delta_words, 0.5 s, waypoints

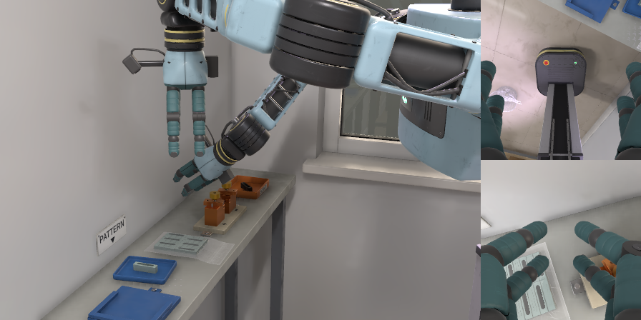R -116 485 1352, -62 64 45, 59 -1 81, 24, tips 19 -20 131, 19 20 131, -19 20 131, -19 -20 131. L -81 258 933, 0 100 0, -8 0 100, 112, tips 19 66 131, 19 -66 131, -19 -66 131, -19 66 131. Base. Camera 618, 0 30 95, 100 -1 0

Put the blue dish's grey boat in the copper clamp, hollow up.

R left 77 down 8 near 177 tipnear 1 ccw 17 open 1t500500499i500499499m500500500r500500500 L right 0 tipaway 0 B500500500
